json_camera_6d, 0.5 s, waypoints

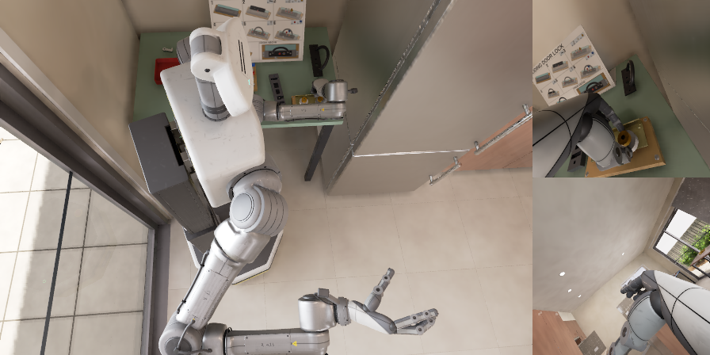R 333 268 756, 79 -60 11, 53 59 -61, 104, tips 9 -10 133, 25 112 135, 7 113 135, -11 113 131. L 240 -349 1438, -2 36 93, 33 88 -34, 17, tips 15 -27 134, 17 -74 135, 7 -47 80, -11 -43 71. Base. Camera 1263, 2 -36 -93
{"right": {"position": [0.333, 0.268, 0.756], "rotation": [-0.302, -0.542, -0.784, 0.528, 0.590, -0.611], "gripper": 0.104, "thumb": [0.009, -0.010, 0.133], "index": [0.025, 0.112, 0.135], "middle": [0.007, 0.113, 0.135], "ring": [-0.011, 0.113, 0.131]}, "left": {"position": [0.240, -0.349, 1.438], "rotation": [0.945, -0.298, 0.135, 0.326, 0.883, -0.338], "gripper": 0.017, "thumb": [0.015, -0.027, 0.134], "index": [0.017, -0.074, 0.135], "middle": [0.007, -0.047, 0.080], "ring": [-0.011, -0.043, 0.071]}, "base": [0.000, 0.000, 0.000]}

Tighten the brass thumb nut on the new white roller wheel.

{"right": {"position": [0.335, 0.269, 0.756], "rotation": [-0.303, -0.542, -0.784, 0.528, 0.589, -0.611], "gripper": 0.104, "thumb": [0.009, -0.010, 0.133], "index": [0.025, 0.112, 0.135], "middle": [0.007, 0.113, 0.135], "ring": [-0.011, 0.113, 0.131]}, "left": {"position": [0.241, -0.349, 1.438], "rotation": [0.948, -0.288, 0.135, 0.317, 0.887, -0.336], "gripper": 0.011, "thumb": [0.015, -0.031, 0.134], "index": [0.016, -0.071, 0.135], "middle": [0.007, -0.047, 0.080], "ring": [-0.011, -0.043, 0.071]}, "base": [0.000, 0.000, 0.000]}
